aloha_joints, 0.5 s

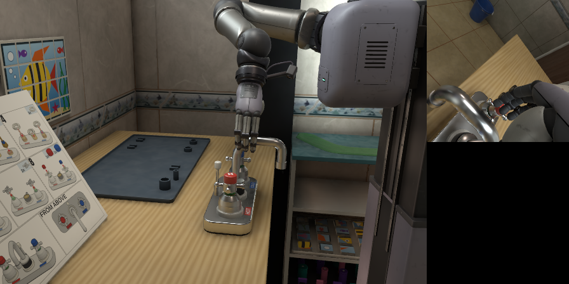R joints 102 28 76 135 75 52 -148, 282 86 161, -1 -14 -99, 17 97 -14, 58, tips 13 4 105, 18 75 106, 4 75 105, -10 76 102. Torso joints 825. Base. Camera 350 882 396, 2 -96 -29, -100 -2 1
[1.783, 0.493, 1.324, 2.357, 1.315, 0.900, -2.576, 0.72, 0.013, 0.004, 0.105, 0.018, 0.075, 0.106, 0.004, 0.075, 0.105, -0.010, 0.076, 0.102, 0.825, 0.000, 0.000, 0.000]

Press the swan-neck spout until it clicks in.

[1.561, 0.560, 1.193, 2.360, 0.900, 0.757, -2.490, 0.69, 0.013, 0.005, 0.105, 0.018, 0.073, 0.105, 0.004, 0.074, 0.105, -0.010, 0.074, 0.102, 0.825, 0.000, 0.000, 0.000]
